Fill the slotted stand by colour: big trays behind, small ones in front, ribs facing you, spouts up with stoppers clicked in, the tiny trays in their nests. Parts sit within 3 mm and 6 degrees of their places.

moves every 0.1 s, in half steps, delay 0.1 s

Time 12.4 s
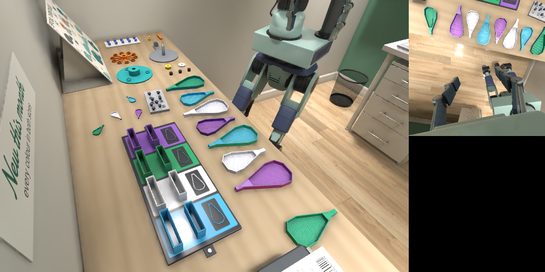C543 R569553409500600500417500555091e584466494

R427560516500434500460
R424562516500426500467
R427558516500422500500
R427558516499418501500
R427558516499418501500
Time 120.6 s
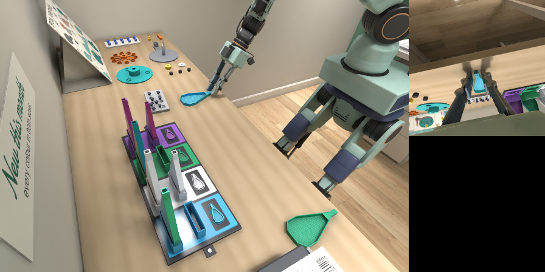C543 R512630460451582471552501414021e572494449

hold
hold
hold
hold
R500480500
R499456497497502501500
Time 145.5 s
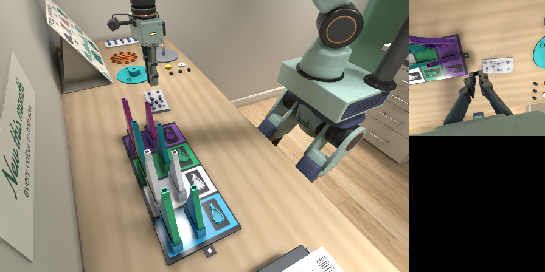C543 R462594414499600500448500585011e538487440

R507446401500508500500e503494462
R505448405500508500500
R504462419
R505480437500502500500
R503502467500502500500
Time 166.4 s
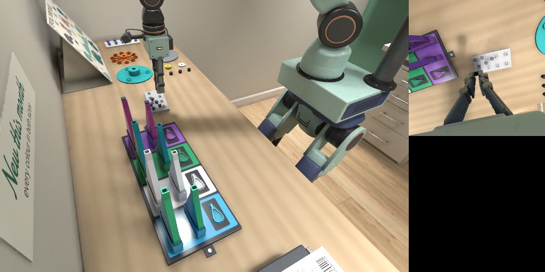C543 R465608426499600500461500592011e536489444

R516452400499496497500
R518452399
R517452399500496500500
R517452399500496500500
R517452399500496500500
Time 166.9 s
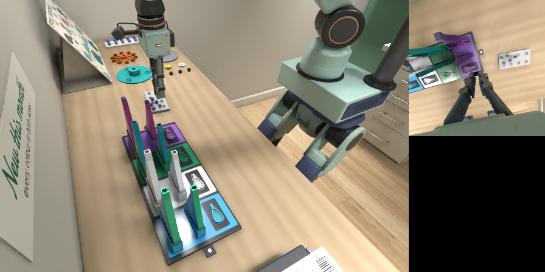C543 R470594398499600500457500590011e540484433

R517454399
R517454397498498499500
R516456400500496500500
R513468417
R509484437
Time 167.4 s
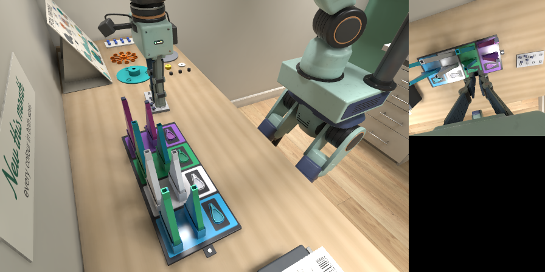C543 R475582370499600500454499589011e542483421

R505504467
R502518490498500499500
R500514500
hold
hold
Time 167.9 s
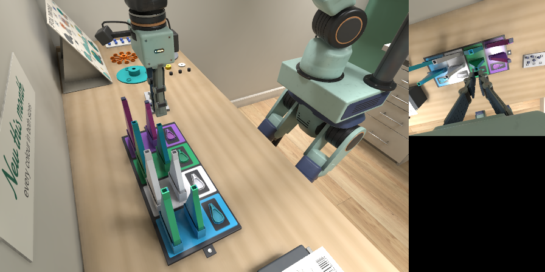C543 R476583364500600500454500589011e541485416

hold
R501514503496500498500
R503528503493498497500
R503530503e488508514
R502522501
R501516498
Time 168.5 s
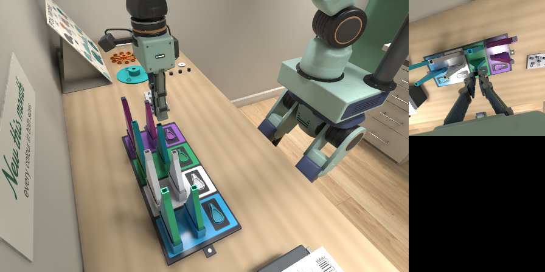C543 R476588365501600497454504588011e539486418

R500510500
R498508499
R498506499
R498506499
R497506501
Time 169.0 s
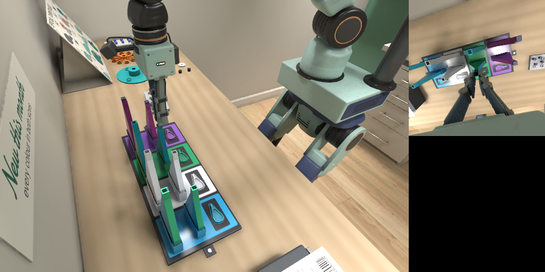C543 R476591364501600497454503588011e538487418

R500506500
R500506500
hold
R500502500
hold
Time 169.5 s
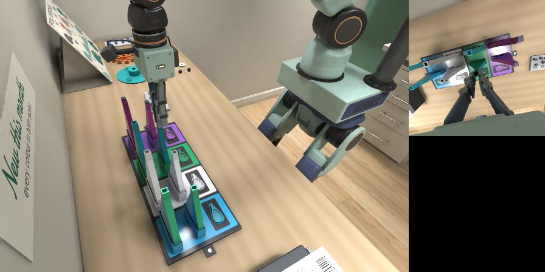C543 R476592364501600497454503588011e537488418

hold
R502502501500500500495
R502506501
R500508500
R500512500
R500512500
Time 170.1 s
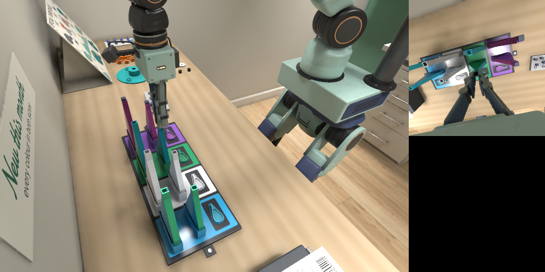C543 R476593364501600497454503588011e537488418

hold
R500506500
R500498500
R500490500
R500482500
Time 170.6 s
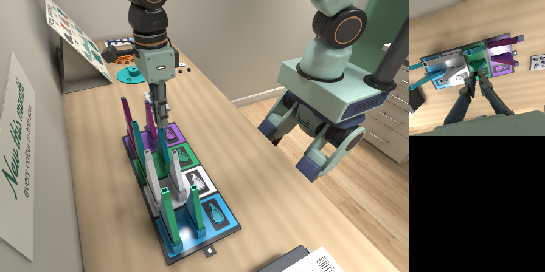C543 R476592364501600497454503588011e537488418

hold
R500496500
hold
hold
R500506500
R500512500
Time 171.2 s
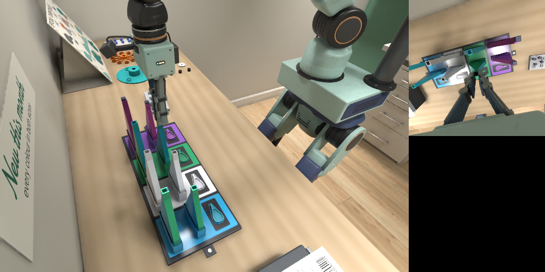C543 R476590364501600497454504588011e538487418

R500512500
R500508500
hold
hold
hold
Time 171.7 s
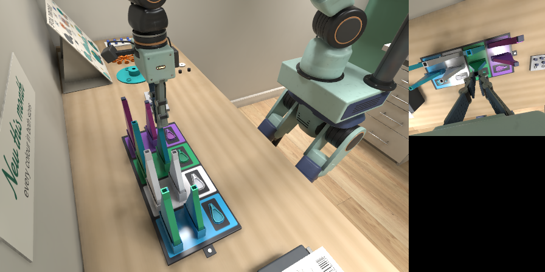C543 R476592364501600497454503588011e537488418

R500500500500500500510
hold
hold
hold
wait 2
R500488500
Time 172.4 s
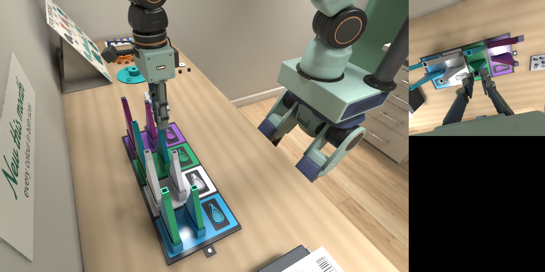C543 R476592364501600497454503588021e537488418

R500470500
R496464516500496500500
R487476542500484500500
R477490575500472500500
R470502598500462500500
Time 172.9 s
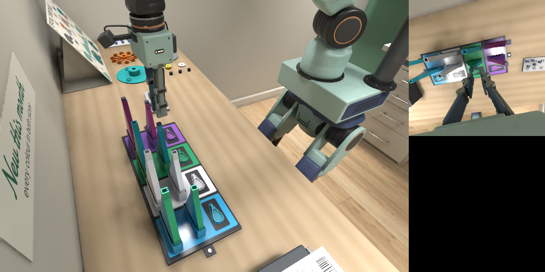C543 R474586370501600497446503584021e539486421

R467504610502454501500
R467504610501448503500e494504560
R466506607501444503500e491510563
R466512607502444501500
R467528603502444501500
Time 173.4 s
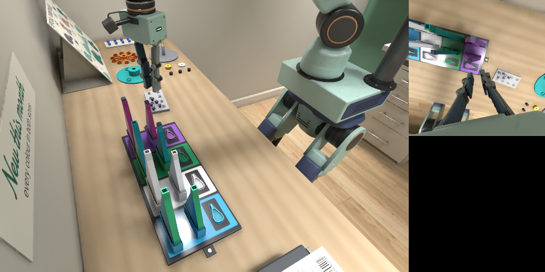C543 R464588400501600498414502551021e538486436

R471550596502444501500
R476572579502446501500
R482592558502452501500
R489598537501462503500
R493586523501472503500
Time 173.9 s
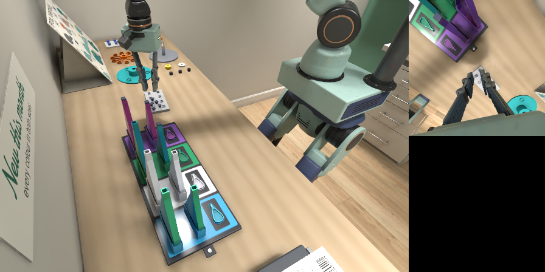C543 R458606422501600499400501505021e531495449

R496562514502484501500
R500542506502494501500
R500522500
R501508498
hold
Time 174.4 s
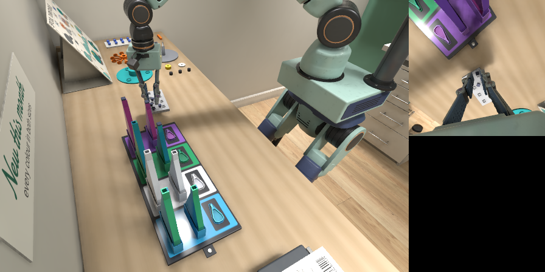C543 R457619424500600500400500494021e526503452

hold
R500514500499502502500
R499528502
R502530501499502502500
R502524501e492512508
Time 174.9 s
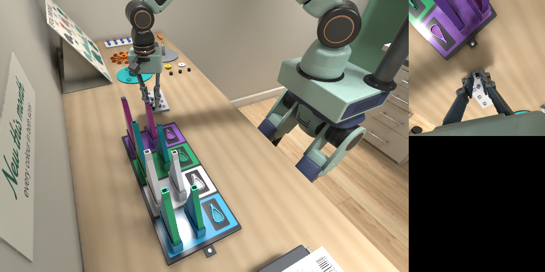C543 R457623424500600500400500495021e525504452

R500518500
R500512500
hold
R500500500
hold
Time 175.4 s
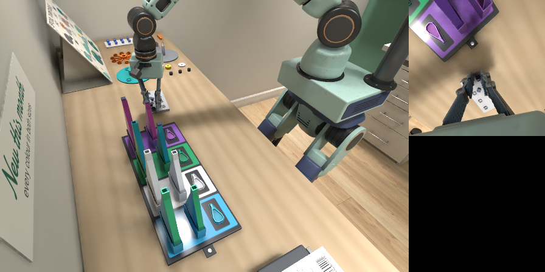C543 R457626424499600500400499496021e524506453

hold
R500500500500500500488
hold
hold
hold
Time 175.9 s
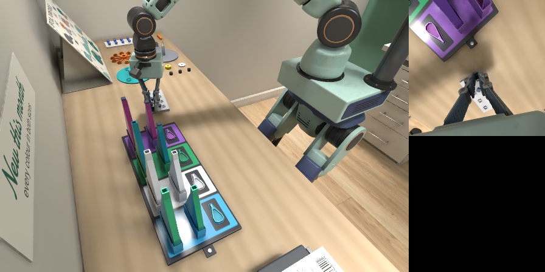C543 R457626424499600500400499496011e524506453

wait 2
R500480500
R501456498
R500430494
R500412489
R499394482
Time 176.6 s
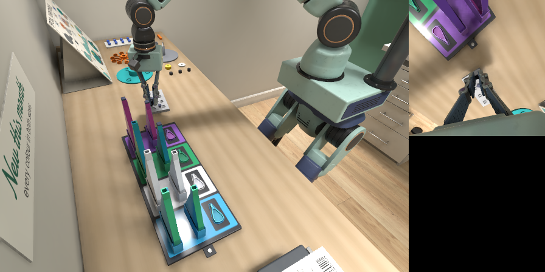C543 R457618424499600500400499496011e527501452

R502390475501502498500
R502396453501516498500
R502408434500532500500
R502426412500544500500e508482451
R502442401499554497500
